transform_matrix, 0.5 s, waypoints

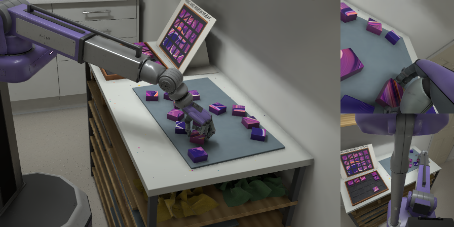R 814 -144 32, 0 0 -100, 100 -5 0, 44, tips 15 15 122, 23 74 123, 6 74 123, -8 30 74, -17 31 66. Base. Camera 916 -1380 827, -15 85 -50, 98 20 5
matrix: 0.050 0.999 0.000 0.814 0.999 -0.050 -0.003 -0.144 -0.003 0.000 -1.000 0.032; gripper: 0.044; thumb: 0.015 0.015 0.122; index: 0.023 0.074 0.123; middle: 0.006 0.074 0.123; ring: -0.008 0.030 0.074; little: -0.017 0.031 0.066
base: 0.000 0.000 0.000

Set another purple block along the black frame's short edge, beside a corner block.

matrix: 0.036 0.999 0.001 0.814 0.999 -0.036 -0.002 -0.144 -0.002 0.001 -1.000 0.072; gripper: 0.030; thumb: 0.017 0.040 0.116; index: 0.023 0.059 0.120; middle: 0.005 0.060 0.119; ring: -0.008 0.028 0.067; little: -0.016 0.031 0.059
